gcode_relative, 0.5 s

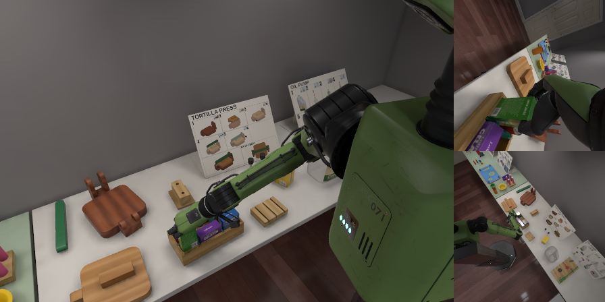R 365 -440 889, 18 -53 -83, 94 33 -1, 50, tips 15 13 124, 24 78 125, 7 78 125, -10 43 56. Base. Camera 352 220 1668, -16 -79 -59, -97 22 -3

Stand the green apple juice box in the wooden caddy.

G91 G1 X1.2 Y1.3 Z-20.7 A-0.7 B0.3 C0.9 S34.8
